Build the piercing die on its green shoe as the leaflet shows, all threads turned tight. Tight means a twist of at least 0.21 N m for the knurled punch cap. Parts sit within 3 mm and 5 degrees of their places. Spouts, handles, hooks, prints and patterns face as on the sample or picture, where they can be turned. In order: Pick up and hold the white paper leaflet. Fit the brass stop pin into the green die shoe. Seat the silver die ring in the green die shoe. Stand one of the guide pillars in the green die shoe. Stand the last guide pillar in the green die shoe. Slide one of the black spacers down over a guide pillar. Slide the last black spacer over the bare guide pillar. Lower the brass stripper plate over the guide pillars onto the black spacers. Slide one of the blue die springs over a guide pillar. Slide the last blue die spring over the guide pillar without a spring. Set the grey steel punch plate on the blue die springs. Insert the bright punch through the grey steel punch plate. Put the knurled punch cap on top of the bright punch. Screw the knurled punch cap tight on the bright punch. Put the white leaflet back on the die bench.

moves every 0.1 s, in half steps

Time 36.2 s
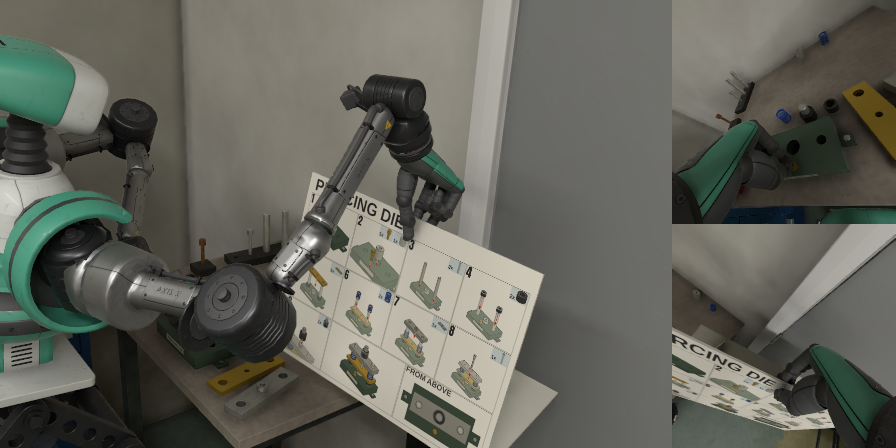C525 R537630521486599490579517559000t515539624i524549625m507552624r490543556l478542551e483631465 L438719596501600501444501417000t514458623i517450625m506456564r490458557l478458552e407639651

L498486499499500502500r500499499l500500499e499488502
Rt513539477i492476487 L498476499e498478504
L497472501
L499482502
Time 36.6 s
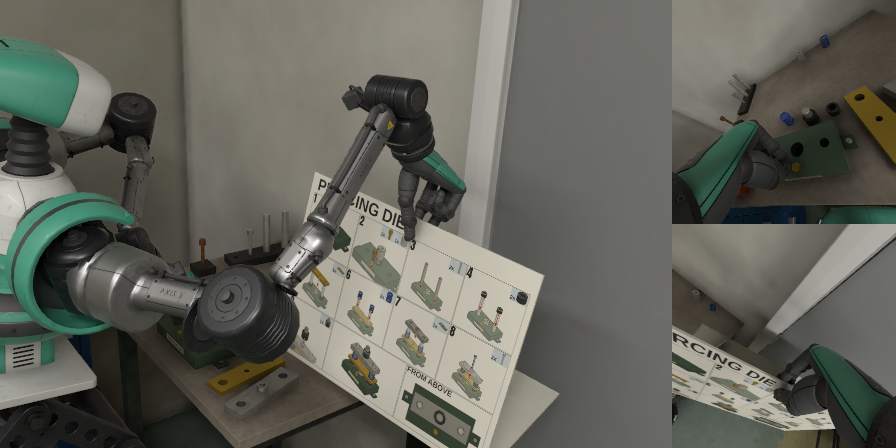C525 R538630521486598489579517559000t516539624i524549625m507552624r490543556l478542551e483632465 L438714596501600501444501417000t511457623i517451625m506455563r490457556l478458551e406636652

hold
hold
hold
L498498499
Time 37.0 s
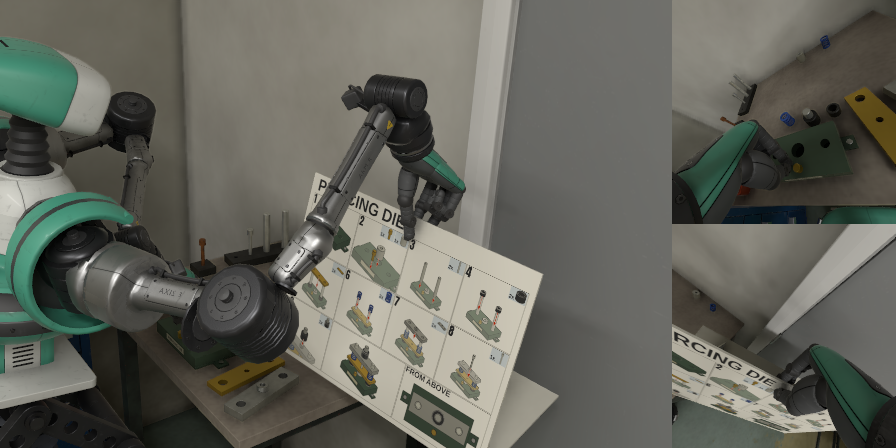C525 R538630521486598489579517559000t516539624i524549625m507552624r490543556l478542551e483632465 L438714596500600500444501417000t511457623i517451625m506455563r490457556l478458551e406636652

L502498501t507474487i506527484m500499499r499499499l500499499
L519498511499498497500t505486493i503516492m500500501r500500501l500500501
L541496525500494496500t504507499i500491500m500502507r500500504l500501503
L568494540501492494500t503523501i499474502m500501508r500502505l501503507
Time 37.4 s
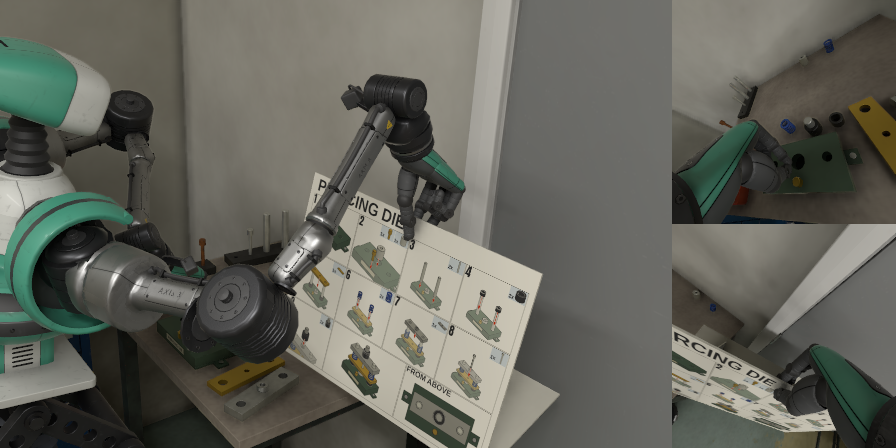C525 R538630521486598490579517559000t516539624i524549625m507552624r490543556l478542551e483632465 L445714599502600500446502416000t514460622i517447625m506456567r490457559l478459553e405635653

L586494548500492491500t501524501i499475501m500501509r500503508l501502504e492488503
L594494554501490489500t500518501i499482501r500502506e494488504
L596492555503490488500t500507500r500501504l500500502e500496500
L594492554503490488500t501501501i500499500r500500502e506502496
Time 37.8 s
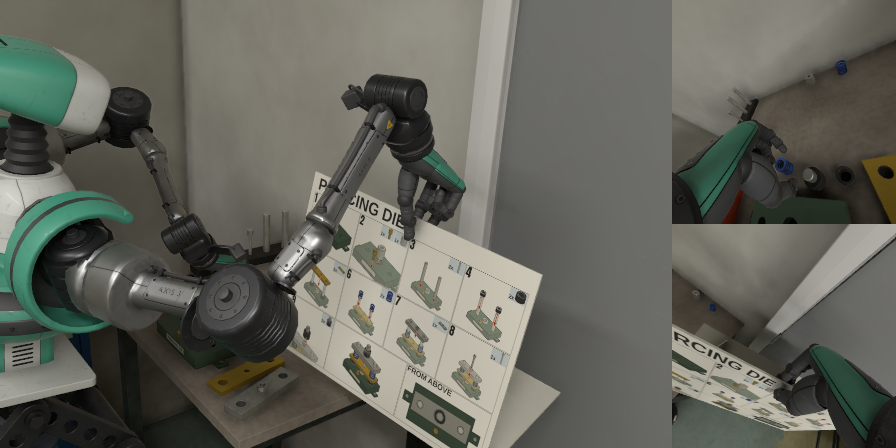C525 R538630521486599490579517559000t516539624i524549625m507552624r490543556l478542551e483631465 L466712611509600502453506412026t514482624i516424626m506457574r490460565l478461557e404634653

L594494554501490487500i500501500e514504489
L596494555501490487500l501500502e517506486
L598492556503490488500t500499500i499501499e521508483
L597492553502490490500e525512479
